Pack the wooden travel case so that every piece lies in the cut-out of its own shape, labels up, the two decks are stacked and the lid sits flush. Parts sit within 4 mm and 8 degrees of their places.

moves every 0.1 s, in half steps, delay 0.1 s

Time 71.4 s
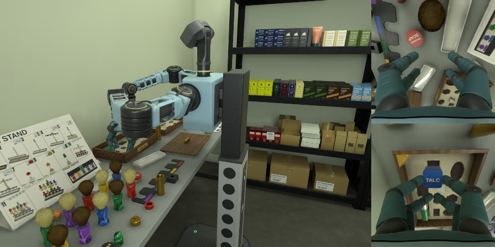C518 R421609589500600500592500461028t519478631i519522631m481508627r481492627e483539631 L431601490500600500403500522052t519534631i519466631m481466631r481534631e464550421

Ri500489497m500503501r500497501
Rt500506499m500503501
hold
Rt500508498i500486496m500499500r500501500
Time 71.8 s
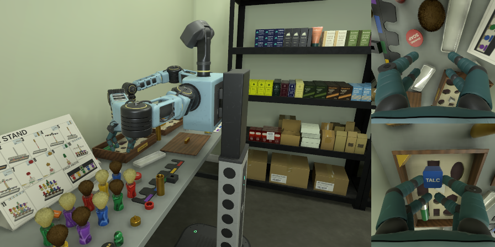C518 R421609589500600500592500461028t519477631i519522631m481510628r481490628e483539631 L431601490500600500403500522052t519534631i519466631m481466631r481534631e464550421

R504508501 L497498492
R504522500i500487496 L485498476
R504538500500498500500t500508498i500488496m500501500 L466496452
R504548498t500507499i500490497r500498501 L444494424
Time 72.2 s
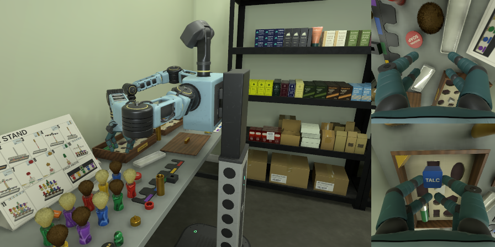C518 R421612589500600500592500461028t519477631i519521631m481509628r481491628e483541631 L429601487501600500403500522052t519534631i519466631m481466631r481534631e466551420

R504554498500496500500t500506498i500491497m500503501r500497501 L427494400
R504556498t500506499i500491498m500503501r500496501 L417496385
R504552500t500505499i500492498m500504501 L413498380
R504542500t500506499i500491498m500501501 L412500376
